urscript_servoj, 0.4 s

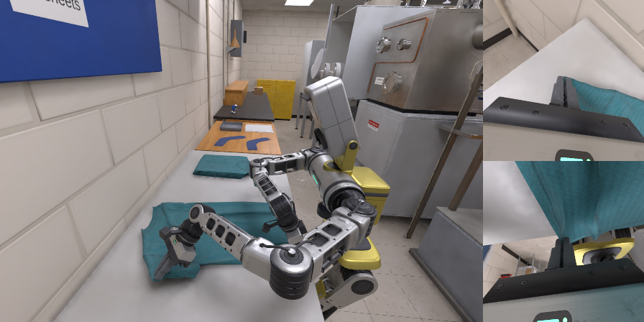R joints 84 -17 -90 91 -68 86 -79, 164 153 899, -47 -5 -88, 11 -99 0, 3. L joints 90 46 -93 88 -131 79 -98, 611 327 936, 54 38 -75, 58 -82 0, 3. Torso joints 352. Base. Camera 365 760 1501, 4 -91 -41, -100 -6 4
servoj([1.4661, -0.2933, -1.5700, 1.5814, -1.1912, 1.5076, -1.3873]) # right
rq_move(249) # right
servoj([1.5792, 0.8089, -1.6255, 1.5376, -2.2851, 1.3841, -1.7109]) # left
rq_move(248) # left
set_torso([0.352])
set_base([0.000, 0.000, 0.0000])

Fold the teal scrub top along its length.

servoj([1.4715, -0.2897, -1.5629, 1.5861, -1.1861, 1.5119, -1.3838]) # right
rq_move(254) # right
servoj([1.6018, 0.8073, -1.6155, 1.5459, -2.2745, 1.3963, -1.7322]) # left
rq_move(251) # left
